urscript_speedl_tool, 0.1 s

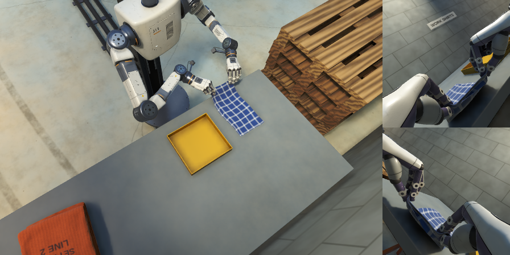R 143 1146 725, 57 77 -28, 69 -64 -34, 0, tips 14 38 125, 26 47 125, 9 51 127, -10 43 56, -22 41 51. L 250 1143 800, 5 77 -63, -7 64 77, 0, tips 14 -39 126, 19 -52 126, 4 -51 126, -13 -47 121, -28 -49 109. Base. Camera 2006, 2 91 40, 100 -2 0

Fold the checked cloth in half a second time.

speedl(in_tool([-0.020, 0.074, -0.021, 0.14, -0.08, 0.00]), a=5) # right
rq_move(255) # right
set_thumb([0.000, 0.000, 0.000]) # right
set_index([0.000, 0.000, 0.000]) # right
set_middle([0.000, 0.000, 0.000]) # right
set_ring([0.000, 0.000, 0.000]) # right
set_little([0.000, 0.000, 0.000]) # right
speedl(in_tool([-0.023, -0.084, -0.029, -0.21, -0.02, -0.06]), a=5) # left
rq_move(255) # left
set_thumb([0.000, 0.000, 0.000]) # left
set_index([0.000, 0.000, 0.000]) # left
set_middle([0.000, 0.000, 0.000]) # left
set_ring([0.000, 0.000, 0.000]) # left
set_little([0.000, 0.000, 0.000]) # left
set_base([0.000, 0.000, 0.00])
